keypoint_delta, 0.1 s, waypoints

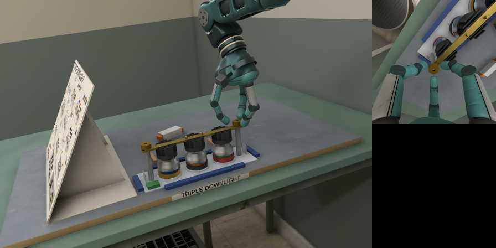R 91 279 733, -4 100 6, -54 -8 84, 33, tips 0 -25 152, 21 12 152, -21 12 152. Base. Camera 1219, -4 36 93, 99 11 0

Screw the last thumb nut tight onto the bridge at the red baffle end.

R501501504521500509476502473t500501500i500500500m500499500 B500500500
